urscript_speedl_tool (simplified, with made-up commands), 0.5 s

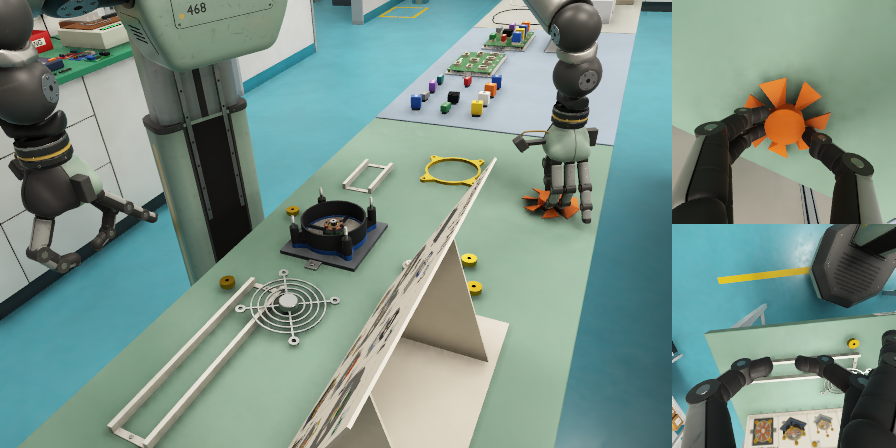R -370 410 592, 0 100 1, 48 0 88, 22, tips 0 -21 129, 23 102 129, 0 19 131, -23 101 131. L 381 547 899, -1 100 0, -2 0 100, 39, tips 0 29 145, 23 -24 146, 0 -27 147, -23 -87 141. Base. Camera 573, -4 54 84, 100 8 0

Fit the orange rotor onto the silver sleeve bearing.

right: speedl(in_tool([0.000, 0.000, 0.000, 0.00, 0.00, 0.00]), a=5)
right: rq_move(210)
right: set_thumb([0.000, 0.000, 0.000])
right: set_index([0.000, 0.000, 0.000])
right: set_middle([0.000, 0.000, 0.000])
right: set_ring([0.000, 0.000, 0.000])
left: speedl(in_tool([0.028, -0.007, -0.128, 0.01, 0.00, 0.04]), a=5)
left: rq_move(207)
left: set_thumb([0.000, 0.000, 0.000])
left: set_index([0.000, 0.000, 0.000])
left: set_middle([0.000, 0.000, 0.000])
left: set_ring([0.000, 0.000, 0.000])
set_base([0.000, 0.000, 0.000])
